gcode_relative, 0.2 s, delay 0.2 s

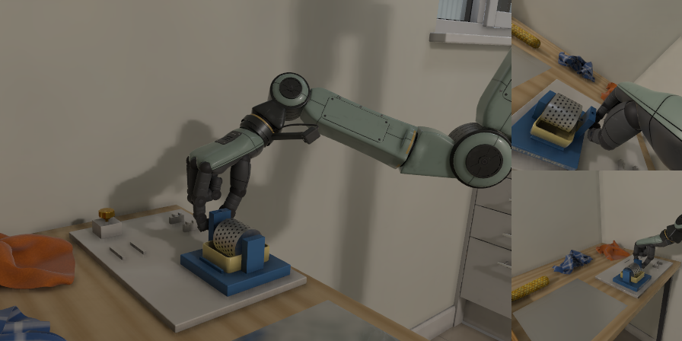R 615 -257 73, 20 6 -98, 98 6 20, 4, tips 19 39 148, 21 71 150, 8 53 76, -14 51 68. Camera 941 472 378, -47 -84 -26, -88 48 5

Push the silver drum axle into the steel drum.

G91 G1 X-0.4 Y1.6 Z-0.8 A0.0 B0.0 C0.0 S6.6
M100 (thumb) 0.2 -1.5 0.2
